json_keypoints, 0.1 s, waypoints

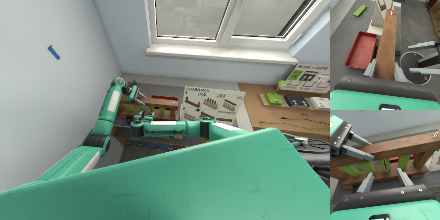R 539 12 973, 77 -28 -58, -34 -94 0, 70. L 640 20 987, -24 -66 -71, -94 34 0, 48. Base. Camera 125 -16 1625, 53 -12 -84, -22 -97 0
{"right": {"points": [447.1, 46.1, 1042.7, 554.6, 54.6, 973.4, 523.5, -30.2, 973.5]}, "left": {"points": [669.5, 99.4, 1071.5, 608.5, 31.4, 986.6, 672.2, 8.2, 986.6]}, "base": [0.0, 0.0, 0.000]}

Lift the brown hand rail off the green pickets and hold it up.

{"right": {"points": [447.6, 46.5, 1043.1, 554.8, 55.0, 973.2, 523.6, -29.8, 973.5]}, "left": {"points": [669.8, 100.3, 1070.9, 613.3, 30.2, 986.4, 667.5, 10.3, 986.5]}, "base": [0.1, -0.3, 0.000]}
